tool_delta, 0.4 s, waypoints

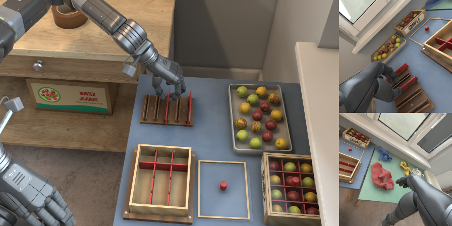R -234 766 422, 0 100 0, 89 0 -45, 96, tips 15 -12 123, 21 106 124, 4 106 125, -13 107 122, -28 104 102. L -1 960 896, -1 100 0, -99 -1 16, 11, tips 14 -33 124, 21 -59 124, 4 -58 122, -10 -40 66, -21 -39 60. Camera 1034, 0 76 66, 100 0 0

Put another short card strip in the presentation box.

R500500500 L492501528500499491499t500499500i500500500m500499500r500500500l500500500
